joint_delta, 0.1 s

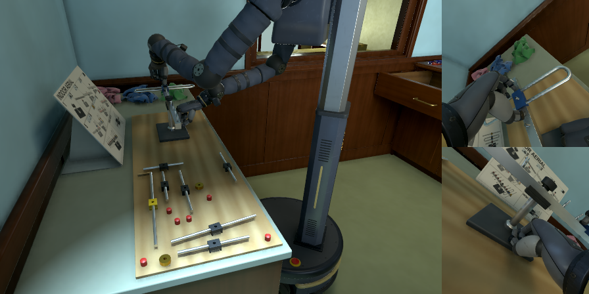R joints 16 -3 -55 67 -12 -24 28, 473 165 790, 26 24 -94, 71 60 35, 0, tips 34 68 98, 20 42 63, 5 40 64, -10 37 58, -22 37 55. L joints 34 16 -30 82 45 -71 -23, 592 87 940, -2 -2 -100, -65 76 0, 35, tips 15 -13 124, 15 -81 126, 6 -44 74, -10 -40 66, -21 -39 59. Torso joints 825. Base. Camera -166 1140 1298, 37 -80 -46, -91 -42 -1

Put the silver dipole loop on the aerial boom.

R497490508471479512502500t499492507i500499501m500500500r500500500l500500501 L505502502499505495499496t500496501i500504500m500500500l500500500 B500500500
